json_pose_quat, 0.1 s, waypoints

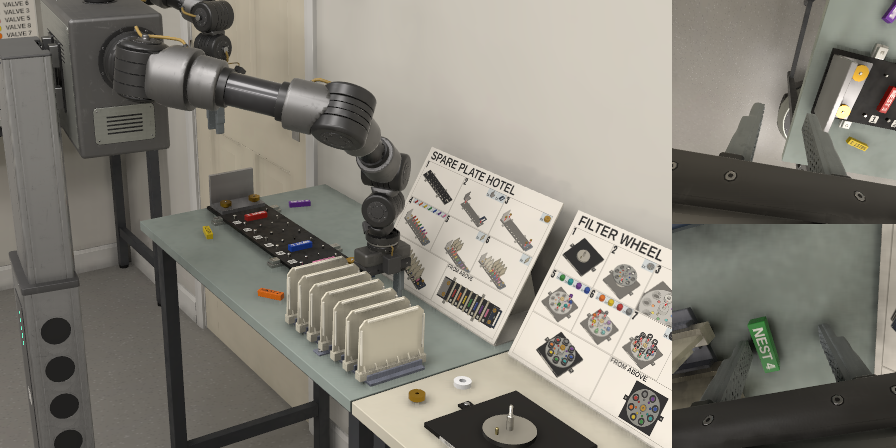R 508 -370 16, 0 0 -100, 99 14 0, 68. L 395 391 197, 0 0 -100, 13 -99 0, 40. Base. Camera -341 -2093 947, 37 85 -37, 92 -40 0
{"right": {"position": [0.508, -0.370, 0.016], "rotation": [0.000, -0.655, -0.756, 0.000], "gripper": 0.068}, "left": {"position": [0.395, 0.391, 0.197], "rotation": [0.000, 0.998, 0.064, -0.002], "gripper": 0.040}, "base": [0.000, 0.000, 0.000]}

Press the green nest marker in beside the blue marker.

{"right": {"position": [0.507, -0.369, 0.015]}, "left": {"position": [0.395, 0.392, 0.197]}}
